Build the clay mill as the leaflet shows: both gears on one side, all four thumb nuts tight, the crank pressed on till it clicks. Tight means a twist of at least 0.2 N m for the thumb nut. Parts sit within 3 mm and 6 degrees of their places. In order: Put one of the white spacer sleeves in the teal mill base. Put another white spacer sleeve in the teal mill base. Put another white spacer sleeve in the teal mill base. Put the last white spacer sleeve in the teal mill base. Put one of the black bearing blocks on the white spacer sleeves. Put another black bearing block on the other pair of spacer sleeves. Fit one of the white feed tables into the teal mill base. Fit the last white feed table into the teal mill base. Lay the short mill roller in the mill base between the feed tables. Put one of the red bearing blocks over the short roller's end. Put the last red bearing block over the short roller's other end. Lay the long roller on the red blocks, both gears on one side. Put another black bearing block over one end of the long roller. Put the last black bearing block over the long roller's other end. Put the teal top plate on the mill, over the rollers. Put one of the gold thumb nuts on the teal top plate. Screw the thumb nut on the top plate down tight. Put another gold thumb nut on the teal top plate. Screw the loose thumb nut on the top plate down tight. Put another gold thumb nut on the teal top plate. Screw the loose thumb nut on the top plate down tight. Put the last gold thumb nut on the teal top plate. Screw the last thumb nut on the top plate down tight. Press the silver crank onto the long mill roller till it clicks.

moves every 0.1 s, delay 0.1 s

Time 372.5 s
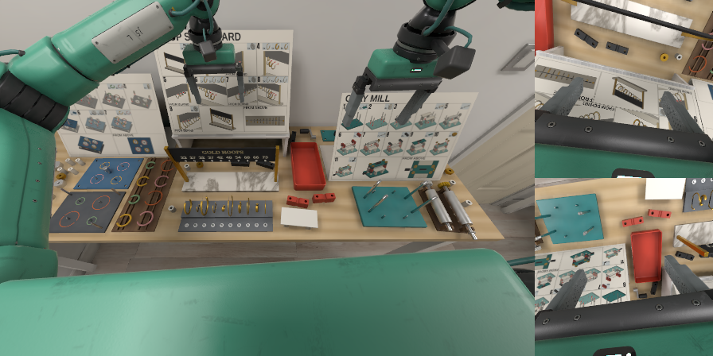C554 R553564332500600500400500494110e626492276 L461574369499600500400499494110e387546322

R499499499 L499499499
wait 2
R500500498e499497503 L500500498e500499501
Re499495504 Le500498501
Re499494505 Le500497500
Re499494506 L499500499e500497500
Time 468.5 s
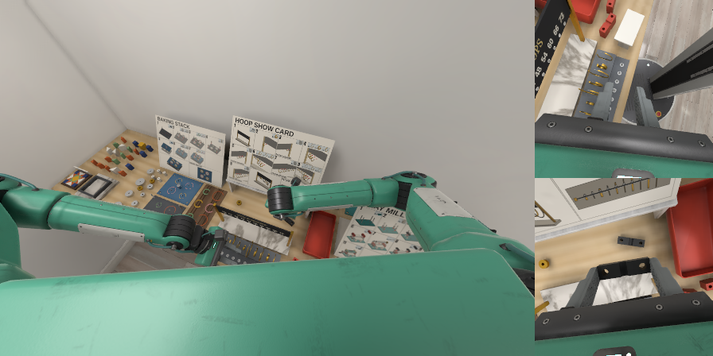C554 R512668328514595530591500458071e598610316 L470663283561578486476501403030e355578291

B499498500
B494491500
B488482500
B481472500
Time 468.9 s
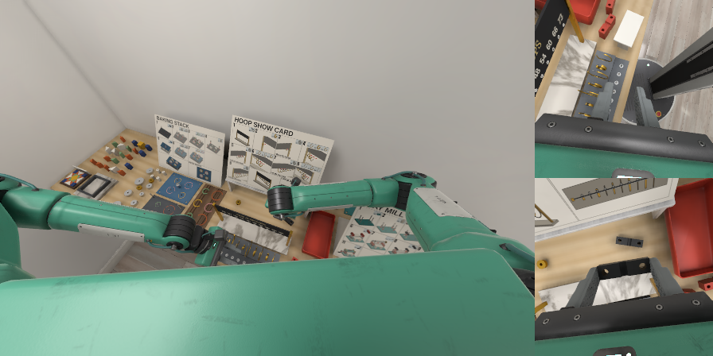C555 R513668327514595529591500458071e600610314 L471663283561578485476501403030e357578290

B476463500
B471456500
B467451500
B464447500
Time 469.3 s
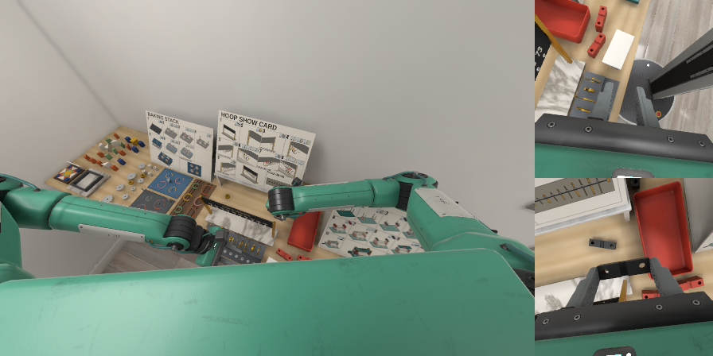C554 R513668328514595530591500458071e598610315 L470663283561578486476501403030e355579291

B463444500
B463444500
B464445500
B466448500
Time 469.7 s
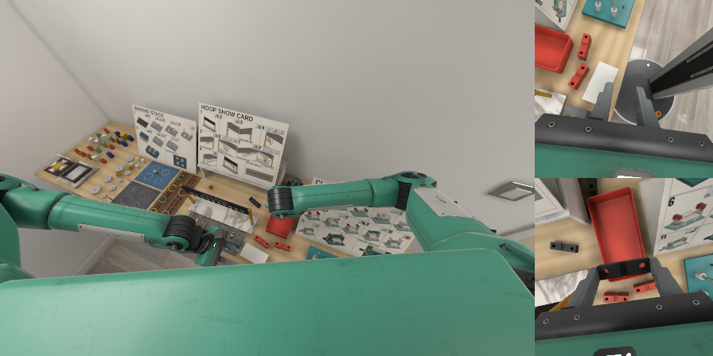C554 R512668328514595530591500458071e597610316 L470663283561578486476501403030e354578291

B469454500
B474461500
B479468499
B485477500
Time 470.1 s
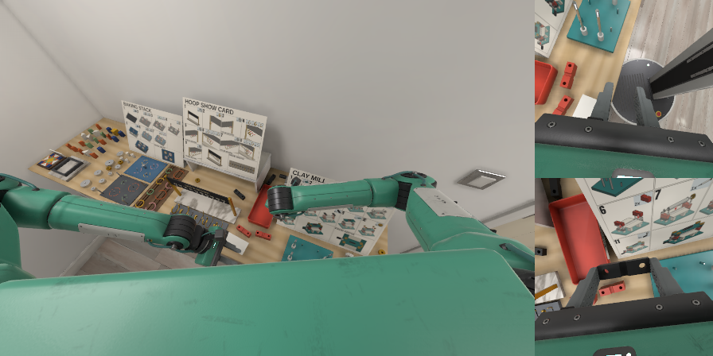C554 R512668329513595530591501458071e596610317 L469663284560578486476501403030e353578292

B491487500
hold
hold
hold
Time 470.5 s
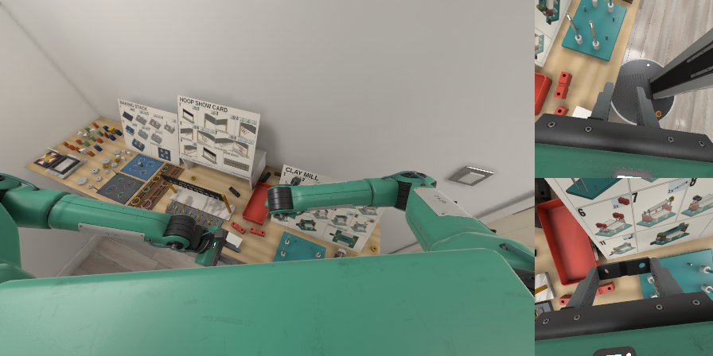C554 R512668329514595530591500458071e597610316 L470663284560578486476501403030e354578291

hold
hold
hold
hold
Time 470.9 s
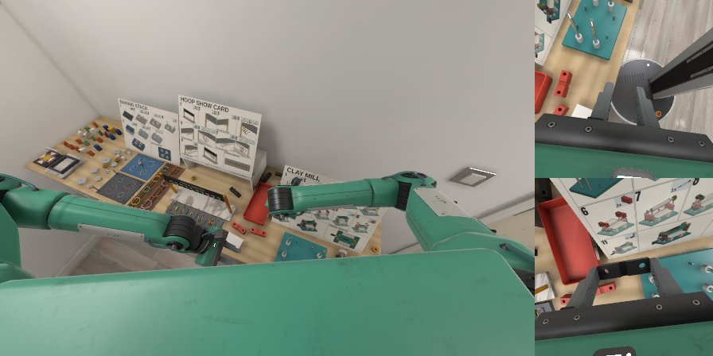C554 R512668328514595530591500458071e597610316 L470663283561578486476501403030e354578291

hold
hold
R501494498500491500500
R502487497500480500500
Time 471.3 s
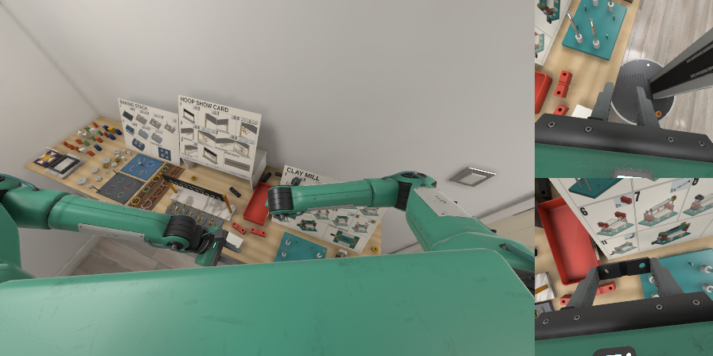C554 R512666328511595531594500466071e598609316 L470663283561578486476501403030e355578291

R503482496500471500500
R503479496500466500500
R503478495500463500500e524468504
R502477495500462501500e524466502
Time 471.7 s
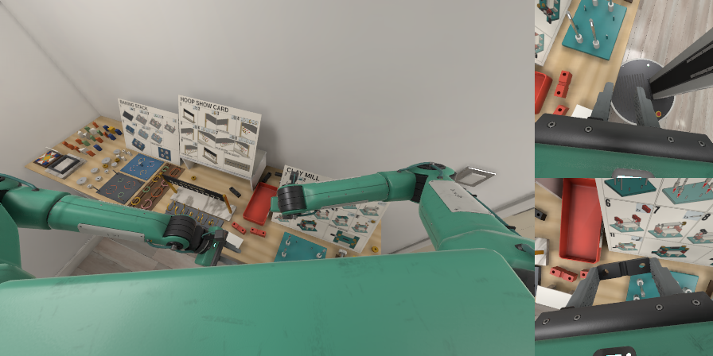C554 R513658327495594533599500516071e606599318 L470663283561578486476501403030e354578291

R502478494499462501500e524466500
R503478494499463500500e523468498
R503477494500463500500e521468497
R503477493500462500500e520467496
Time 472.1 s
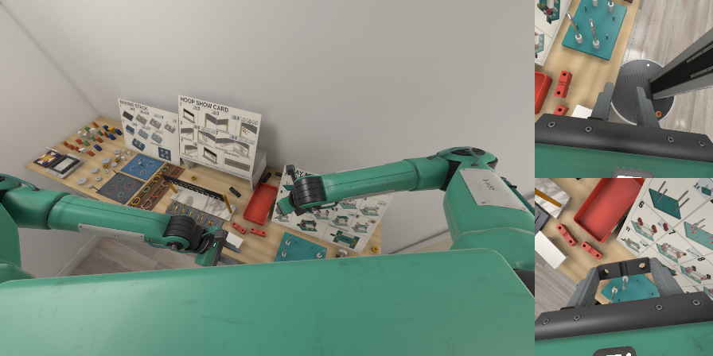C554 R514650325481595526580500560071e616585317 L470663283561578486476501403030e354578291

R503477493500462500500e518469495
R503477493500463500500e515469496
R503478492500463500500e513472496
R503480492500462500500e510473497
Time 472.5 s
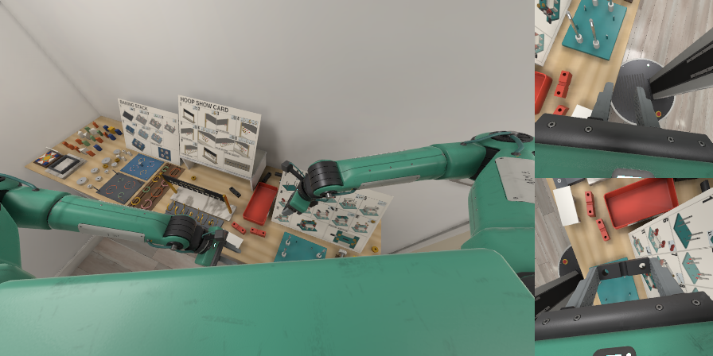C554 R515640322470595512537500593071e623572315 L470663283561578486476501403030e354578291

R503485492499462500500
R502490491499462500500
R501498489500462501500
R500506489500462500500
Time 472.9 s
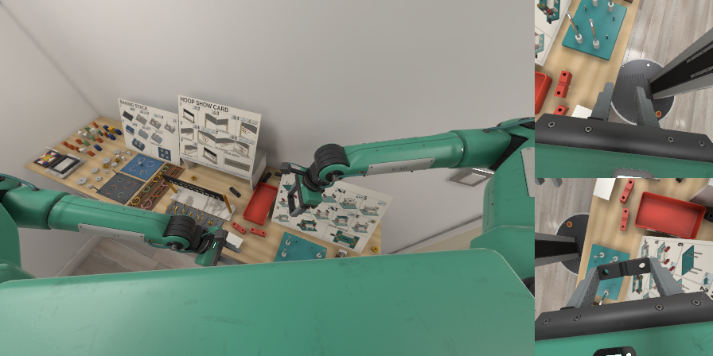C554 R516636319468595494482500598071e624565315 L470663283561578486476501403030e354578291

R499513489500462500500e487501511
R498517488500462500500e482503514
R498519488500462500500e480505515
R498520488500462500500e479509515
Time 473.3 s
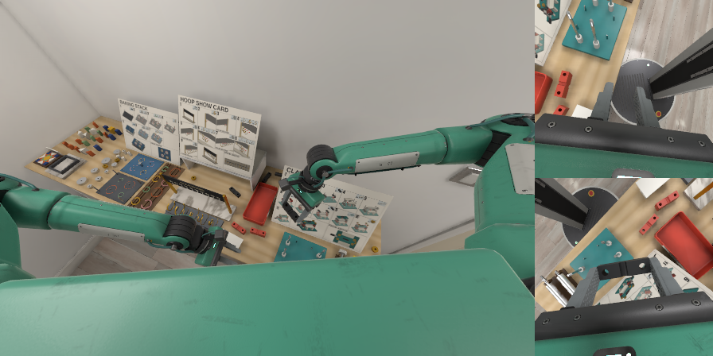C554 R515643314476594478432500574071e618567320 L470663283561578486476501403030e354578291

R499520488501462500500e477509515
R499520488500462500500e475508516
R499520489500462500500e473507516
R499520490500463500500e472508515
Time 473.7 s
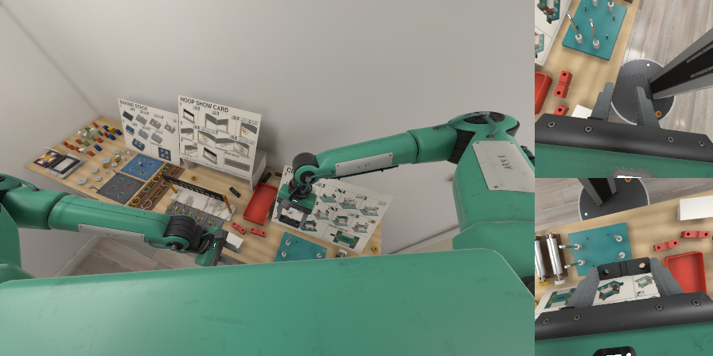C554 R515654309494594468402500520071e608571327 L470663283561578486476501403030e354578291

R500520490500463500500e471508514
R500520490500462500500e471509513
R500519491501462500500e468506513
R499519492501463500500
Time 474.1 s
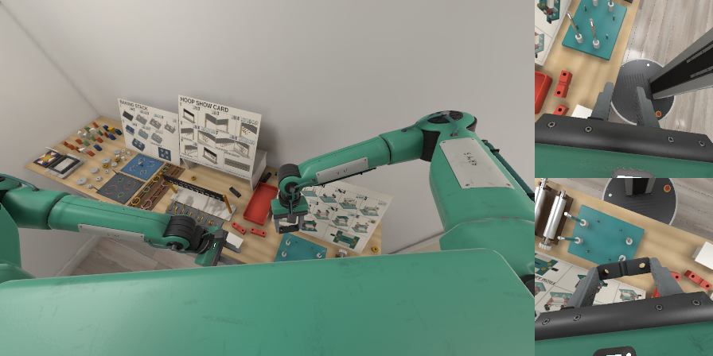C554 R514661306509594469404500471071e595574332 L470663283561578486476501403030e354578291

R499520492500463500500
R500520492500462500500
R499519493500463500500
R499518493500465500500
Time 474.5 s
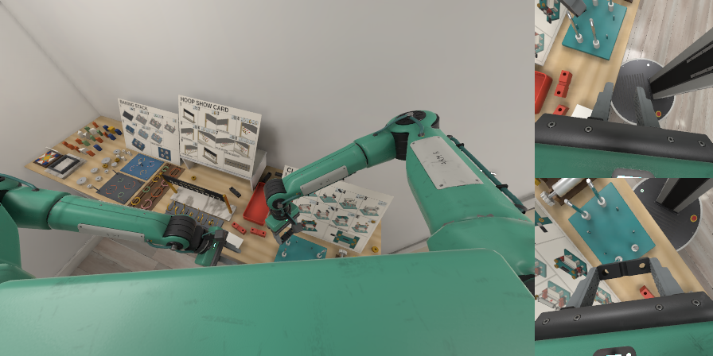C554 R514670303525594478434500425071e581577336 L470663283561578486476501403030e354578291

R499515494500471500500
R500511496500478500500
R500506498501488500500
hold
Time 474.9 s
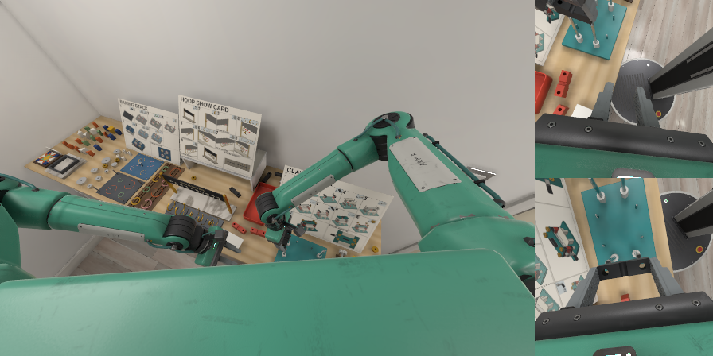C554 R513675301531594487461500408071e573579338 L470663283561578486476501403030e355578291

R501499499500500501500
hold
hold
R506503497
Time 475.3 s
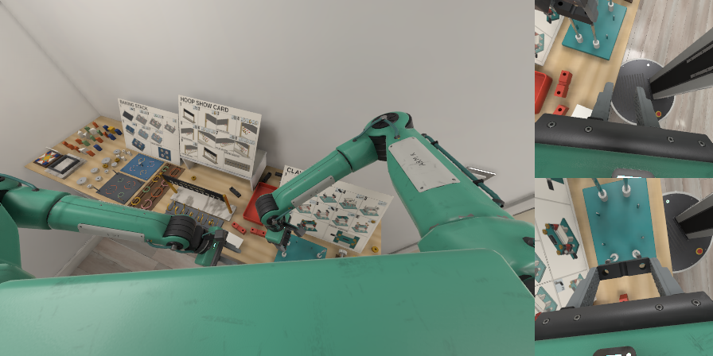C554 R513675301530595487462500408071e573579337 L470663283561578486476501403030e354578291

R510506496
R509507497
R504506499
R501506499
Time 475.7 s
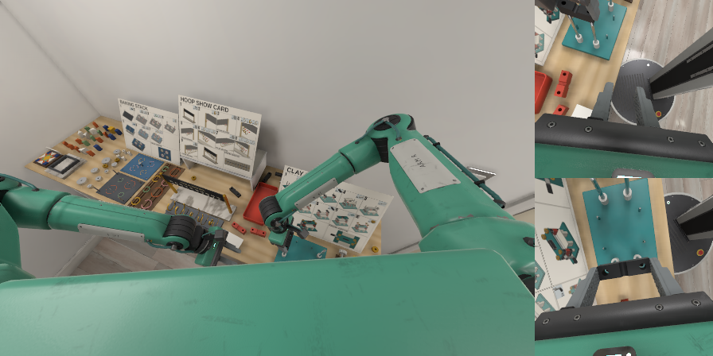C554 R516678301530595487461500408071e575580337 L470663283561578486476501403030e354578291

R500506499
hold
R501501499
hold
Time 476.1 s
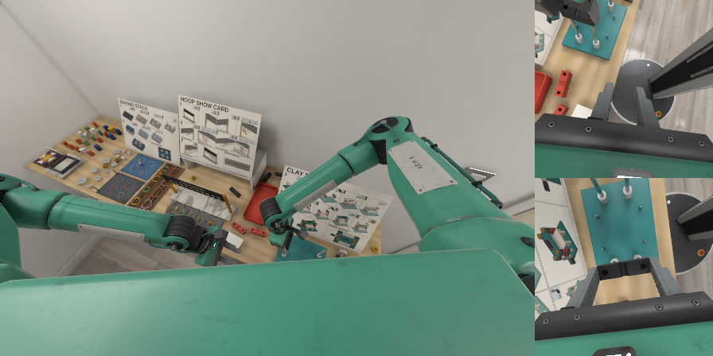C554 R516680301530595487461500408071e575581337 L470663283561578486476501403030e355578291

hold
R501511499
R501523499
R501529499
R500530499
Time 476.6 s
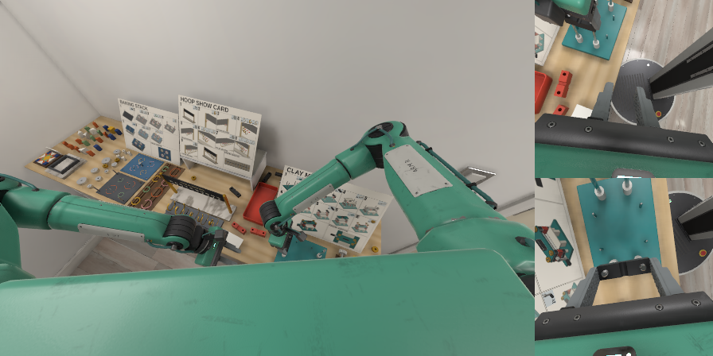C554 R516688301530594487461500408071e574586335 L470663283561578486476501403030e355578291

R500529499
R501526499
R501520499
R501513500
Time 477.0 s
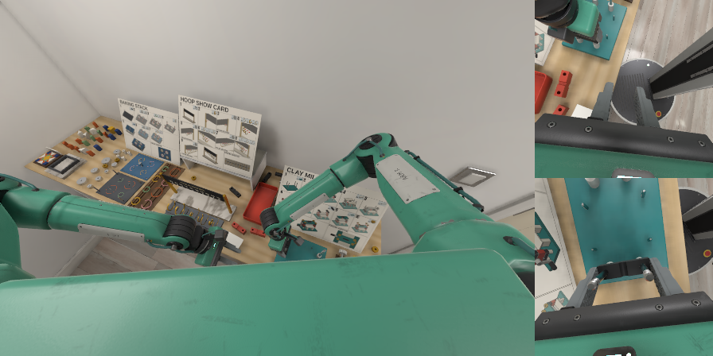C554 R516700301530594487462500408071e571593333 L470663283561578486476501403030e355578291

R501506499
R501502499500500500514
hold
hold
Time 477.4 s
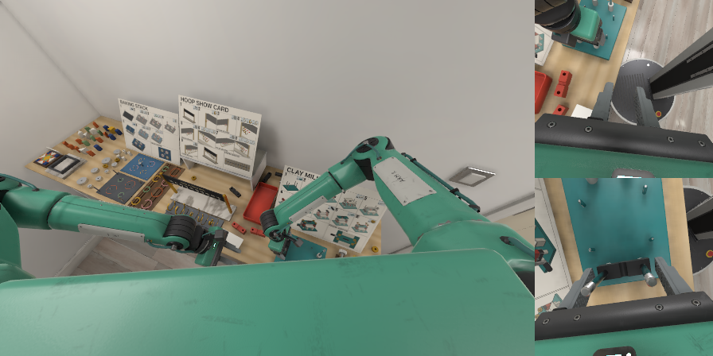C554 R516701301531594487462500408085e571595333 L470663283561578486476501403030e355578291

hold
R500496499
R500483499
R501468499
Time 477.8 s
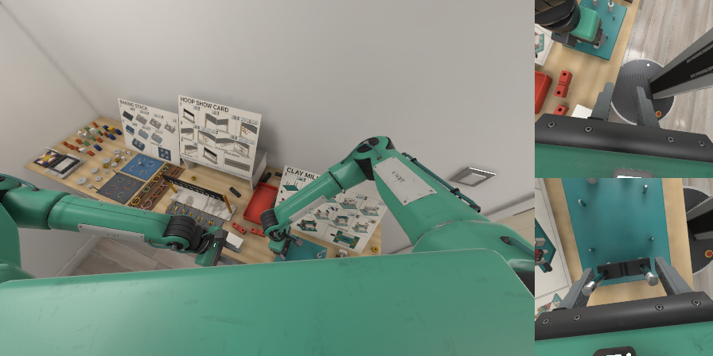C554 R516698301530594487461500408085e571593333 L470663283561578486476501403030e355578291

R501456499
R501451499500501500500
R496450504500509500500e509469507
R490452509499518499460e510470506
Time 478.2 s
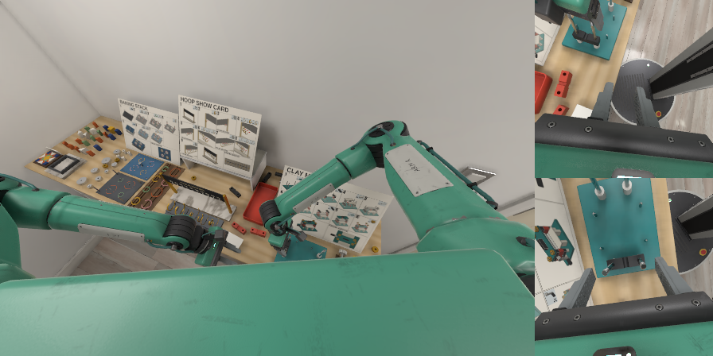C554 R515679301529595486457500410085e575581337 L470663283561578486476501403030e354578291

R484459515498527499460e511481502
R479467520498534499460e512489500
R477471523498538499475e512493499
R476471523498539500500e510492499
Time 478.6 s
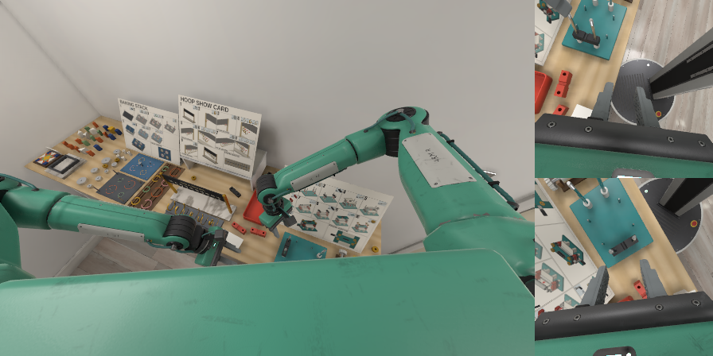C554 R507663310521594472421499439038e580574337 L470663283561578486476501403030e355578291

R476471522498539500500
R476471523498539500500
R475471524498538500500
R475472525498538500500
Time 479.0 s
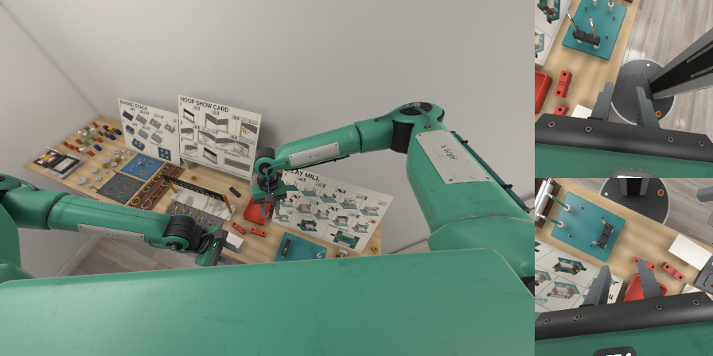C554 R496651320502593462400498491038e583571337 L470663283561578486476501403030e354578291

R475477525498538500500
R476483524498538500500e503494500
R477493524498539501500
R477503524499539501500
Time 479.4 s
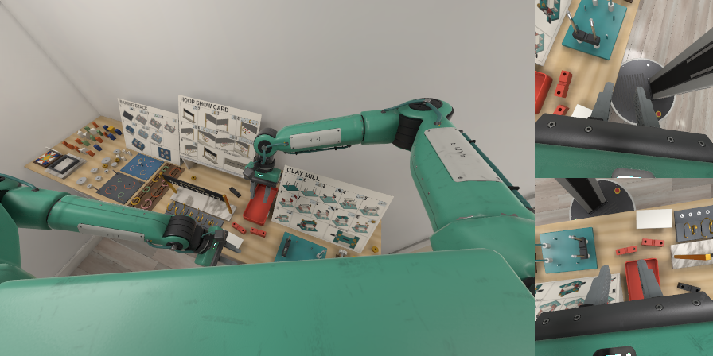C554 R485644331481591464411499546038e585569337 L470663283561578486476501403030e355578291

R479516524499538502500
R480525524500538503500
R480531524501539503500
R480533524501539503500
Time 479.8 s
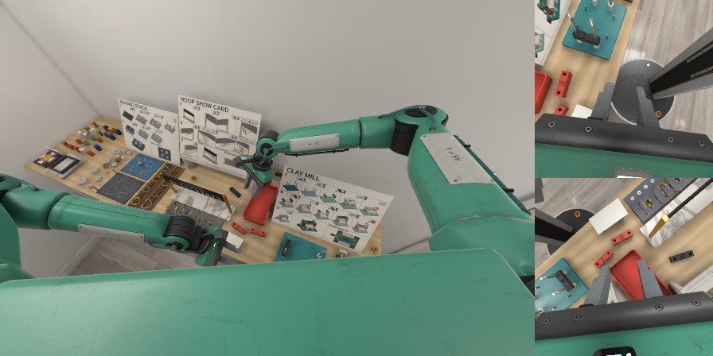C554 R476653342462590480450498587038e584575336 L470663283561578486476501403030e354578291

R481534524501538502500
R482535524501538502500
R483535524501538503500
R483534524501539503500
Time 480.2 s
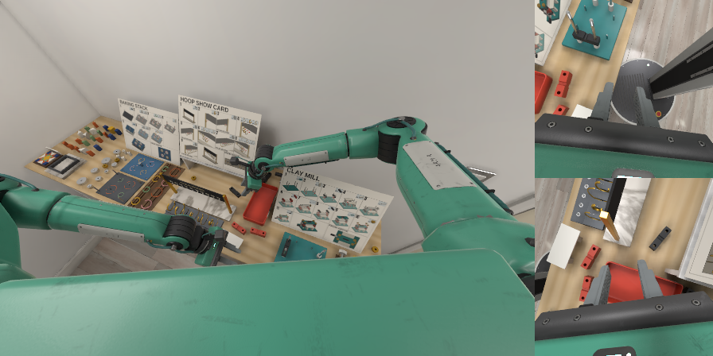C554 R468668353455589504504498600038e578583335 L470663283561578486476501403030e355578291

R484534524501539503500
R485534524501539502500
R485534524501538502500
R486532522501536502500
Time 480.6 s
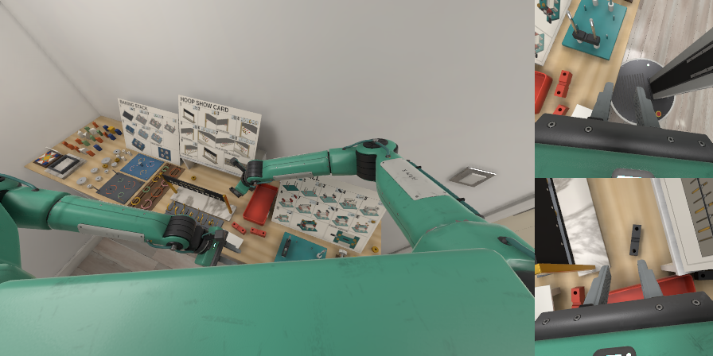C554 R461682364461588528557499582038e568600331 L470663283561578486476501403030e354578291

R489527518501531502500e469532485
R492519513501523501500e474521489
R497510506502512501500e484511494
R500503501501504500500e493505497
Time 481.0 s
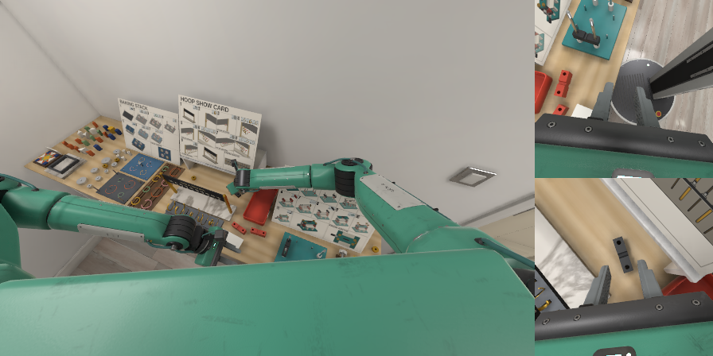C554 R457691370471587540581500558038e558609326 L470663283561578486476501403030e355578291

Re497501499
hold
R501501498501500500506
R501511499
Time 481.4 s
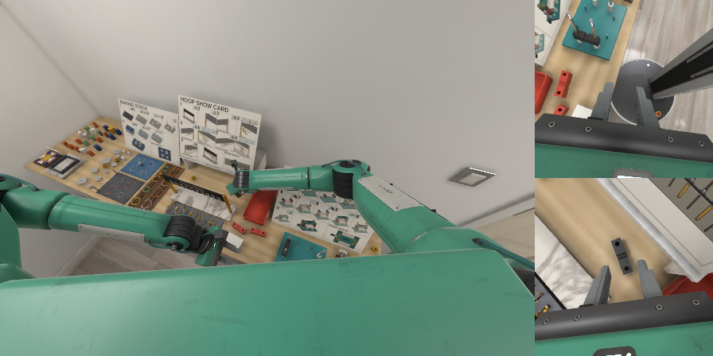C554 R457692370471587541582500558044e557610326 L470663283561578486476501403030e355578291

R501522499
R501528499
R501528499
R502526499
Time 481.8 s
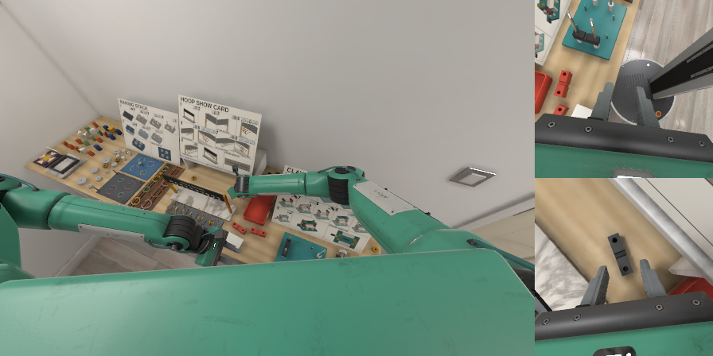C554 R457703370471587541582500558044e554615322 L470663283561578486476501403030e355578291

R501521499
R502513499
R501505499
hold
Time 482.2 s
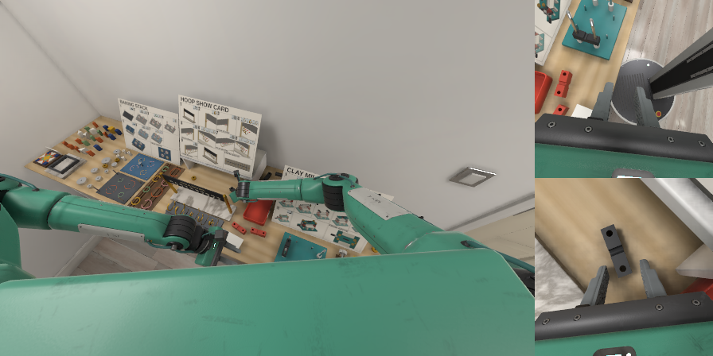C554 R458709370471587541582500558044e552618320 L470663283561578486476501403030e355578291

hold
R501499499500500500460
R501499499500500500460
R501499499501500500464
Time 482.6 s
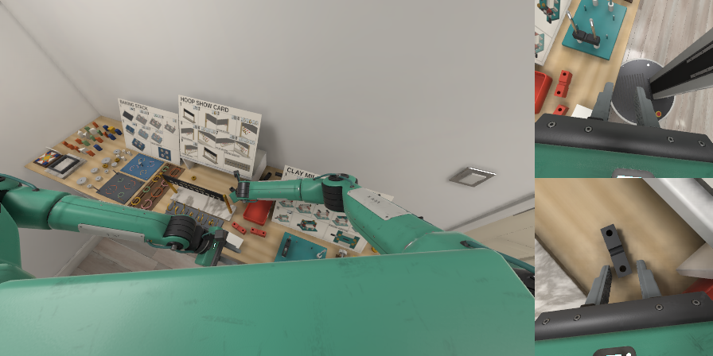C554 R457709370471587541582500558019e551618320 L470663283561578486476501403030e355578291

hold
hold
hold
R501484499e504491507
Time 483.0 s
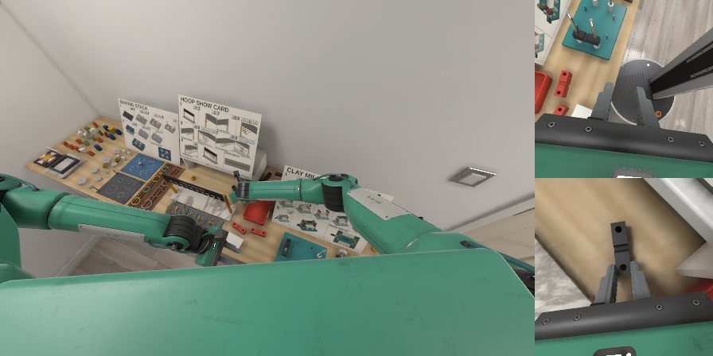C554 R457709370472586542582499558019e551618320 L470663283561578486476501403030e355578291

R502468498499500501500e512484513
R506460494
R512462488
R520471479
